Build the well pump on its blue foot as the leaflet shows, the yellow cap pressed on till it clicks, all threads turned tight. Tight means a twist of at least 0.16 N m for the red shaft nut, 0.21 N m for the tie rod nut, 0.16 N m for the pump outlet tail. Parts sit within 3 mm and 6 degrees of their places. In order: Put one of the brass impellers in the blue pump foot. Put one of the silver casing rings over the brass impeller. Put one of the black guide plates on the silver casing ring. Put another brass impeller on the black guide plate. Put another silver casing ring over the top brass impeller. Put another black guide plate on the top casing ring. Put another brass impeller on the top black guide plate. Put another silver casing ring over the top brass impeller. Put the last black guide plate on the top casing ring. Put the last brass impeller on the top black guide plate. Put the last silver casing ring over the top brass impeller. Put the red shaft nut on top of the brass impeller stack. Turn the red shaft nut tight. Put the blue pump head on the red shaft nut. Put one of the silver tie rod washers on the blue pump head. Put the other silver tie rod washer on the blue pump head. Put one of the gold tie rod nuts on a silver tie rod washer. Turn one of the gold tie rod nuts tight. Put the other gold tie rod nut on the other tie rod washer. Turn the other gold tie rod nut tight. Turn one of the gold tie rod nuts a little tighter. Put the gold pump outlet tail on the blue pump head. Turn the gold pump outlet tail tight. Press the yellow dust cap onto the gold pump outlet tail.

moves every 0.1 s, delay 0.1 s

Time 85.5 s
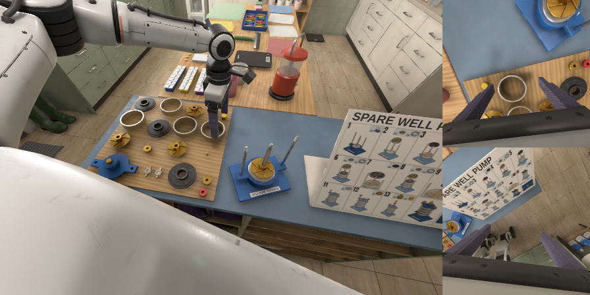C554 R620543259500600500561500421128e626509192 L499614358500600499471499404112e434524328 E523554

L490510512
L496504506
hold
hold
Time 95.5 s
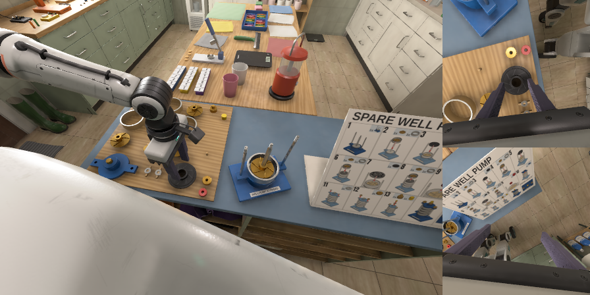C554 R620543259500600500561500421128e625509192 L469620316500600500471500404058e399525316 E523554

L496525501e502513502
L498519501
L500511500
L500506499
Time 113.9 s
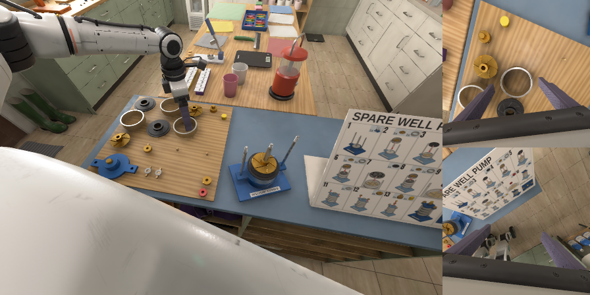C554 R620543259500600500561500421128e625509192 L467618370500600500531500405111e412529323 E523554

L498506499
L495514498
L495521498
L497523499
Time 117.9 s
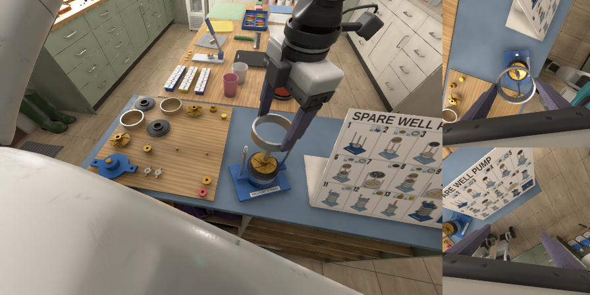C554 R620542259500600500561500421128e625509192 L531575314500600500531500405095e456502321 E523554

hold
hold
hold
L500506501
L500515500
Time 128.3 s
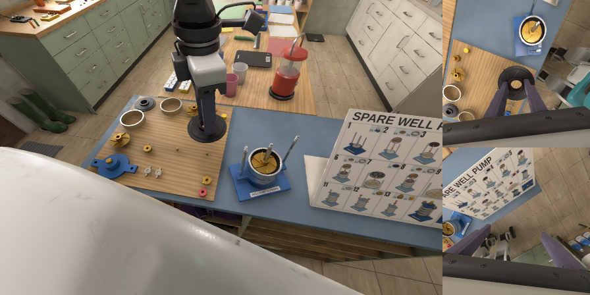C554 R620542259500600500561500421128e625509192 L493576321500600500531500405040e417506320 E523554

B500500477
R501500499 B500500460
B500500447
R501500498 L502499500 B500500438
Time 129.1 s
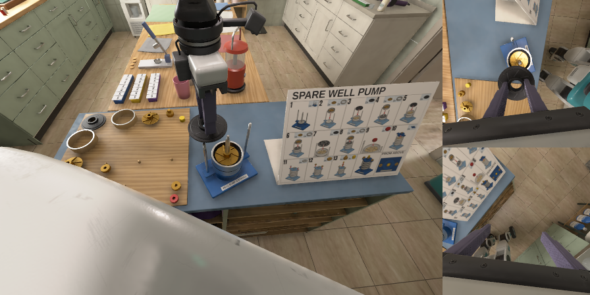C554 R620542258500600500561500421128e626509195 L493576321500600500531500405040e415506318 E523554

B500500461
R499500501 L499500500 B500500476
hold
R499500502 L498500500
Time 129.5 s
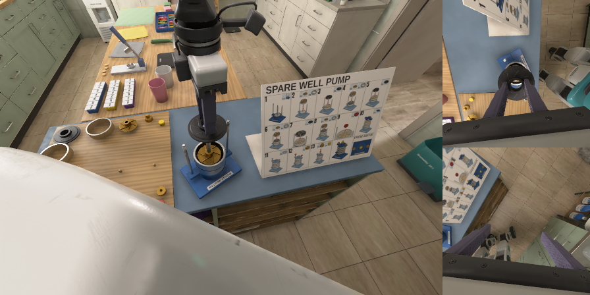C554 R620542258500600500561500421128e625509192 L493576321500600500531500405040e417506320 E523554

hold
L500500500
hold
hold
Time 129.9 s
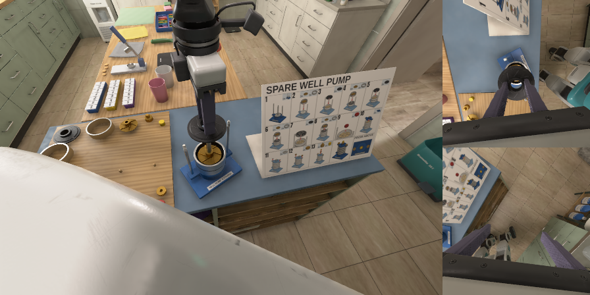C554 R620542259500600500561500421128e625509192 L492576321500600500531500405040e417506320 E523554

hold
L500506500
L500513500
L499525500
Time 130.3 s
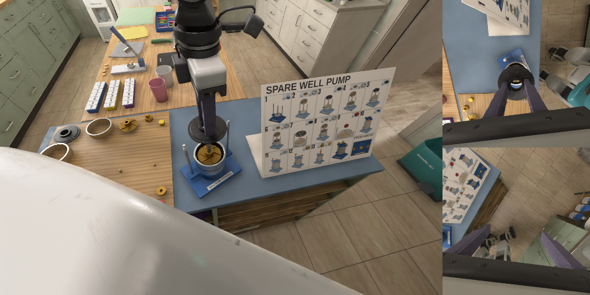C554 R620542259500600500561500421128e625509192 L493578321500600500531500405040e418506320 E523554

L499536500
L500542500
L500541500e504514506
L500532500
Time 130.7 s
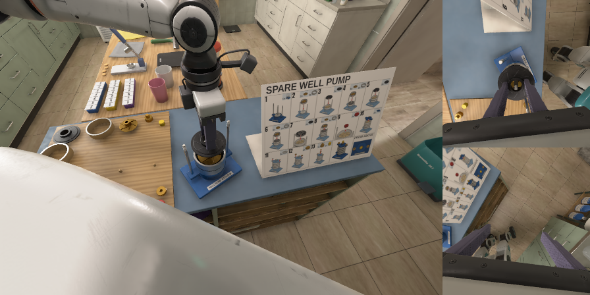C554 R620542259500600500561500421128e625509192 L492594321500600500531500405040e418512322 E523554

L500521500
L500514500
L500510500
L500505500
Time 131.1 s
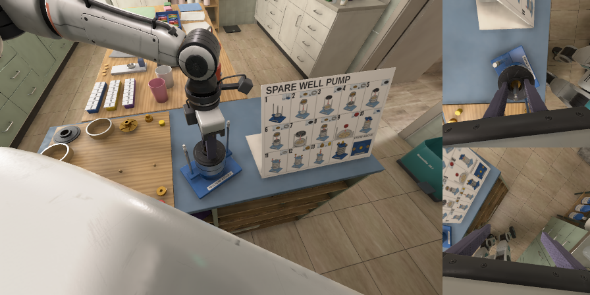C554 R620543259500600500561500421128e626509192 L492603321500600500531500405040e420517324 E523554

hold
hold
L500501500500500500516
hold
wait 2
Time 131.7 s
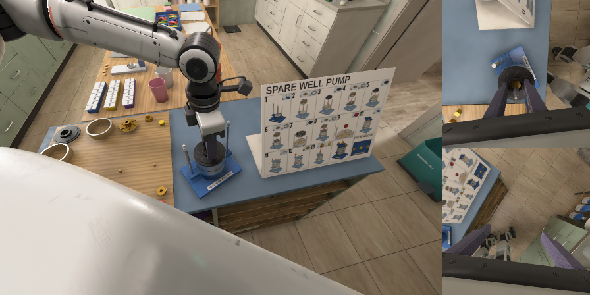C554 R620543259500600500561500421128e626509192 L492604321500600500531500405046e420517324 E523554

hold
hold
L500496500
L500491500
L500480500
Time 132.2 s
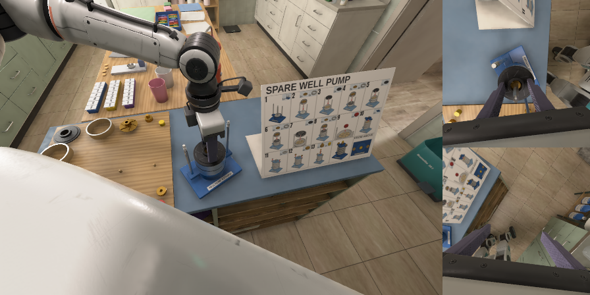C554 R620543259500600500561500421128e626509192 L492604321500600500531500405056e420517324 E523554

L500467500
L500459500e496481493
L500457500e497480492
L497465502
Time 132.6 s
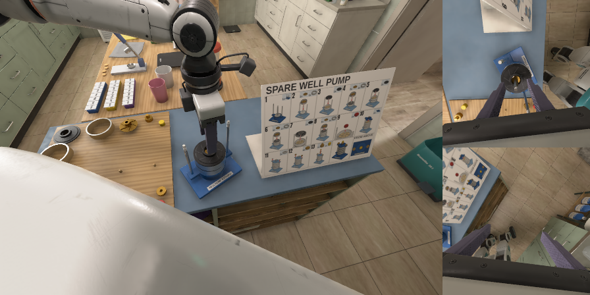C554 R620543259500600500561500421128e626509192 L492591321500600500531500405056e418512322 E523554

L491479506500499500500
L482495511500496500483
L473508518500493500500
L465516523500491501500
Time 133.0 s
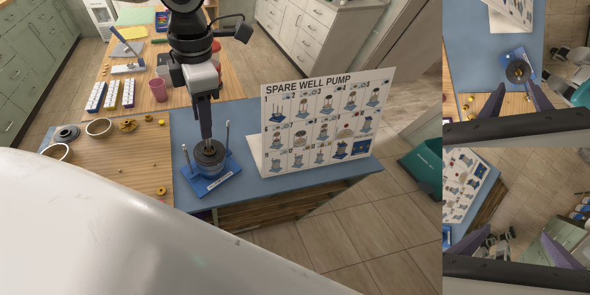C554 R620542259500600500561500421128e625509192 L488580324501600500533500406056e413509319 E523554

L460519526500490501500e470515488
L459520526500490500500e471516486
L459519526500490500500e472516485
L459520527500490500500e477516486
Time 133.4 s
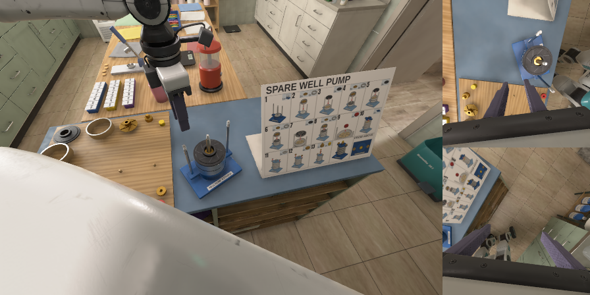C554 R620542259500600500561500421128e625509192 L472588335500600500547500411039e400516314 E523554

L459519527500490501500e479514486
L459519527501490501500e484513488
L459519527501490500500e485512488
L459519527501489500500
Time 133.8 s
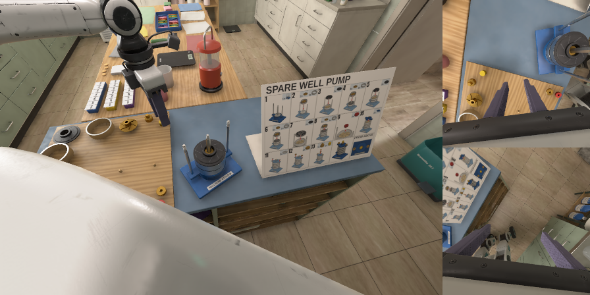C554 R620542259500600500561500421128e625509192 L454597347500600499560499420039e390522308 E523554

L459520526500489501500
L460520526500490501500
L460519527501490500500
L459519527501490500500
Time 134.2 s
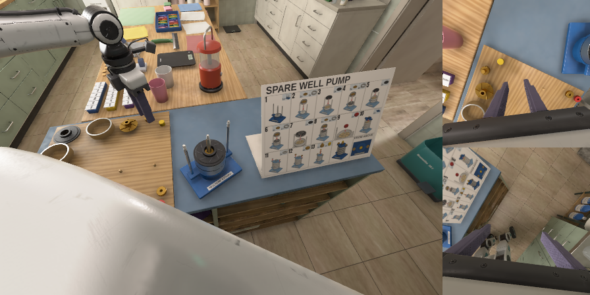C554 R620543259500600500561500421128e626509192 L436606359500600499572499430039e386527305 E523554

L459519527501490501500
L461518526501490501500e505500505
L465516524501491500500
L472512520501493500500
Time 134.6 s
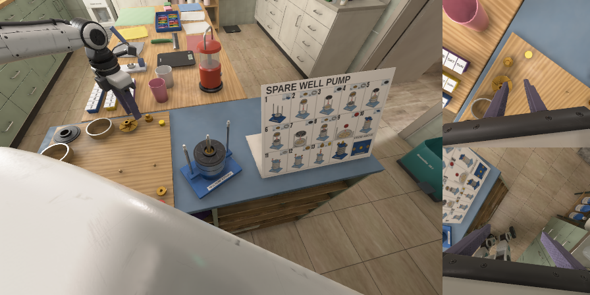C554 R620543259500600500561500421128e626509192 L418614371500600499582499442039e387529305 E523554

L481509512500495501500
L490504507
L497501503
hold
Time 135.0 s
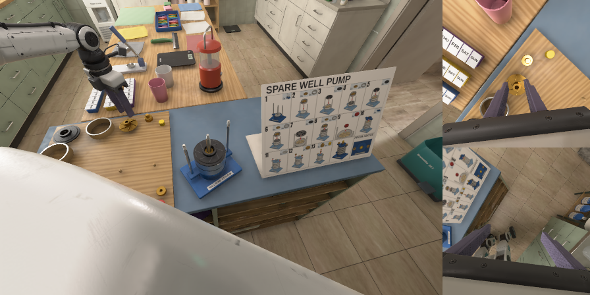C554 R620542259500600500561500421128e625509192 L409618377500600499586500449039e389530308 E523554

hold
L498504494
L495510489
L494517489
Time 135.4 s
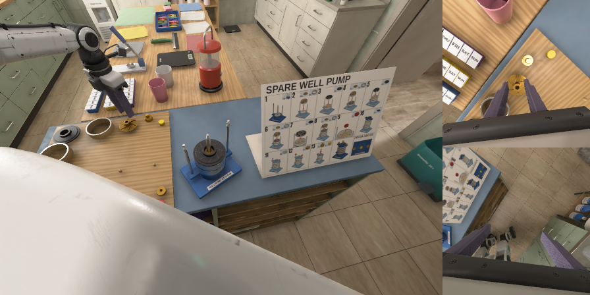C554 R620542259500600500561500421128e625509192 L409619376500600500586500449039e388530307 E523554

L495521492
L498519496
L499513499
L500506500
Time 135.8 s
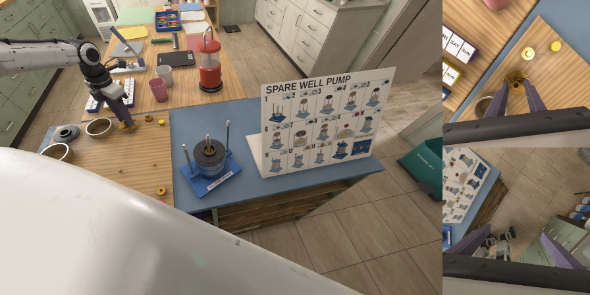C554 R620542259500600500561500421128e625509192 L407627373500600500586500449039e387533306 E523554

hold
hold
L500500500500500500474
hold
hold
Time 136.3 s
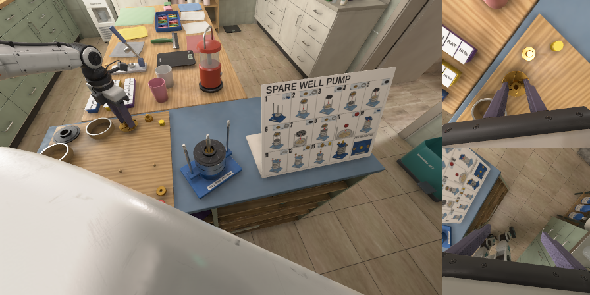C554 R620542259500600500561500421128e625509192 L407628373500600500586500449039e387533306 E523554

hold
hold
hold
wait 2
L500493499
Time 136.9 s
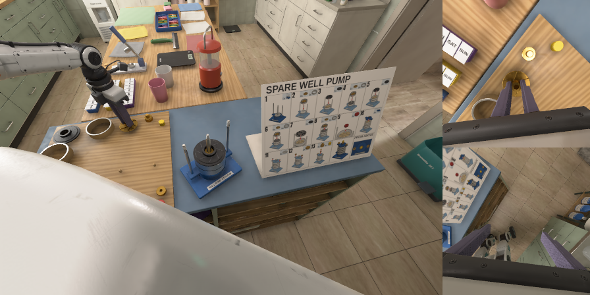C554 R620542259500600500561500421128e625509192 L407628373500600500586500449021e387533306 E523554

L500485499
L502472500
L505463497
L517463491
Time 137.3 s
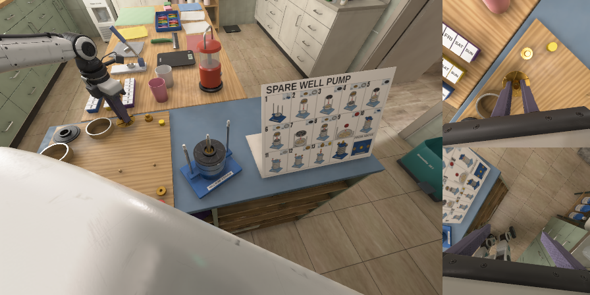C554 R620542259500600500561500421128e626509192 L408619372500600500586500449021e385532304 E523554

L529470483500499500500
L538476478500498500500e496493494
L542479476e499492498
L544480475499499499500
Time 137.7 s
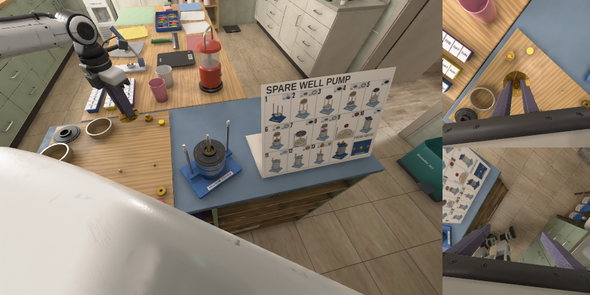C554 R620542259500600500561500421128e625509192 L421607365499600501587501450021e382530301 E523554

L544481474499498499500
L545480474
L544480474499499500500
L544480475499498500500e512488512
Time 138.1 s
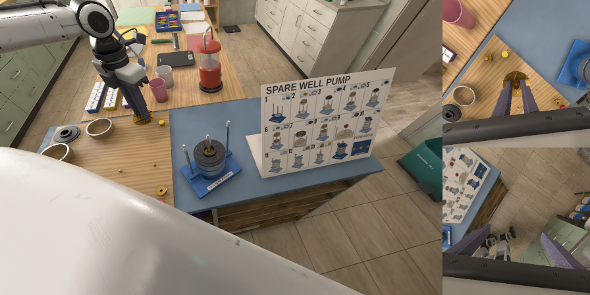C554 R620543259500600500561500421128e626509192 L440599353500600501588501452021e384527302 E523554

L544480475e516485514
L544480474499499499500e517484514
L544481474500498499500e520483515
L544481475
